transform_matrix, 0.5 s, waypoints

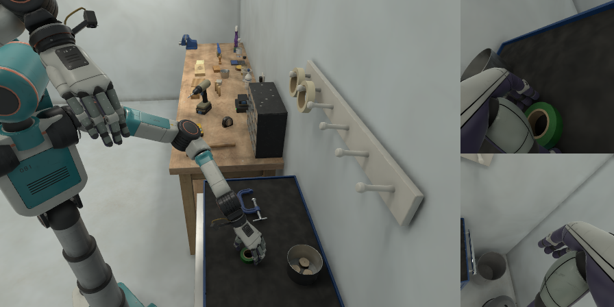R 449 54 714, 0 0 -100, 100 0 0, 93, tips 15 -10 122, 21 103 119, 4 105 123, -13 105 119, -28 101 98. L 535 391 21, 0 0 -100, -100 0 0, 75, tips 15 -3 122, 21 -93 122, 4 -93 123, -12 -93 119, -28 -93 103. Camera 920 -143 988, -53 60 -60, 76 66 -1
right matrix: 0.001 1.000 -0.001 0.449 1.000 -0.001 0.001 0.054 0.001 -0.001 -1.000 0.714; gripper: 0.093; thumb: 0.015 -0.010 0.122; index: 0.021 0.103 0.119; middle: 0.004 0.105 0.123; ring: -0.013 0.105 0.119; little: -0.028 0.101 0.098
left matrix: -0.001 -1.000 -0.002 0.535 -1.000 0.001 -0.001 0.391 0.001 0.002 -1.000 0.021; gripper: 0.075; thumb: 0.015 -0.003 0.122; index: 0.021 -0.093 0.122; middle: 0.004 -0.093 0.123; ring: -0.012 -0.093 0.119; little: -0.028 -0.093 0.103

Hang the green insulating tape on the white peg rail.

right matrix: 0.001 1.000 -0.001 0.448 1.000 -0.001 0.001 0.053 0.001 -0.001 -1.000 0.714
left matrix: 0.001 -1.000 0.000 0.535 -1.000 -0.001 -0.001 0.391 0.001 0.000 -1.000 0.018; gripper: 0.072; thumb: 0.015 -0.004 0.122; index: 0.021 -0.084 0.123; middle: 0.004 -0.091 0.123; ring: -0.012 -0.092 0.119; little: -0.028 -0.091 0.103
